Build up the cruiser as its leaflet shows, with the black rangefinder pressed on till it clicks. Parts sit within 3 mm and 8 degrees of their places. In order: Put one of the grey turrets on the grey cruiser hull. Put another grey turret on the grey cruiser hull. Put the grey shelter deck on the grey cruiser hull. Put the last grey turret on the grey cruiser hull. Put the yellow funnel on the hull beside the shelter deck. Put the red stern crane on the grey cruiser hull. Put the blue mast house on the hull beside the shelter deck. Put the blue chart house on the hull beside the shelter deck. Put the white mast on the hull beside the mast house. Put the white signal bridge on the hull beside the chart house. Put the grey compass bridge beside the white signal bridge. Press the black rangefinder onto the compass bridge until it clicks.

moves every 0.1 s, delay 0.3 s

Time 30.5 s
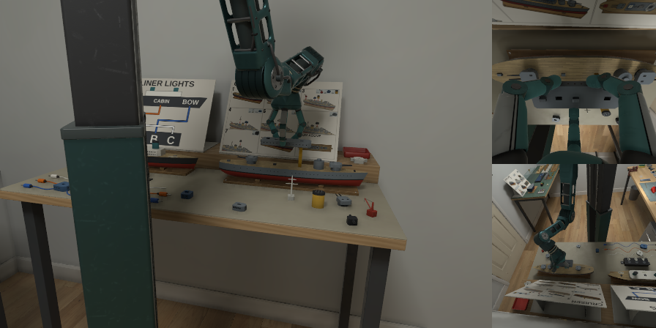C515 R532546498500600500573501432055t500469650i526515650m461523653e509501432

R500503504496500502500
R500503503
R500503501
R500503499
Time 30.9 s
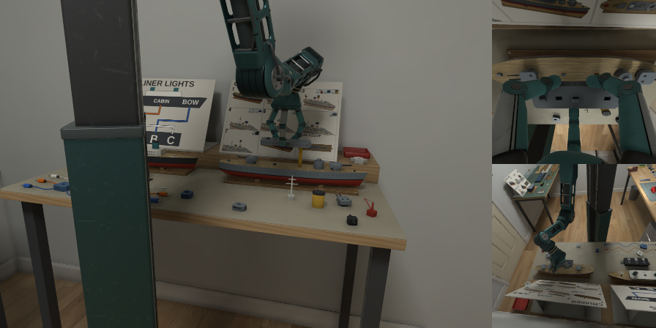C515 R532547498499600498573499431055t500469650i526515650m461523653e510500434

R500504499
R500505499
R500505500
R500506500
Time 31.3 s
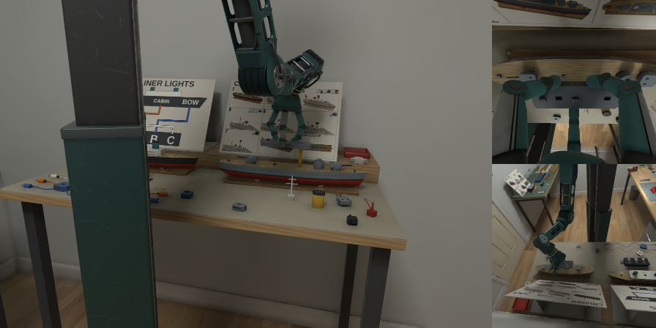C515 R532548498498600496573499432055t500469650i526515650m461523653e510499434

R500506499
R500505499
R500505499
R500506500
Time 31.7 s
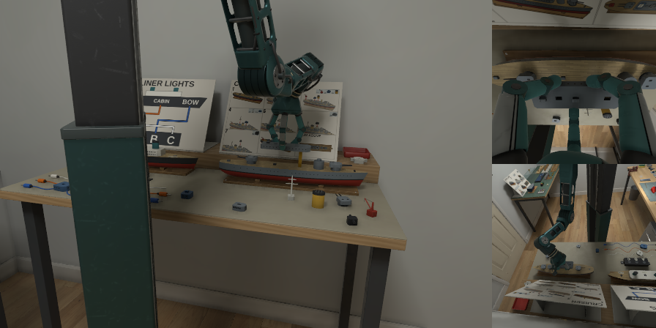C515 R532551499498600496573499432054t500469650i526515650m461523653e510500434

R500506499
R500505499
R500505499499501500500
R500506500
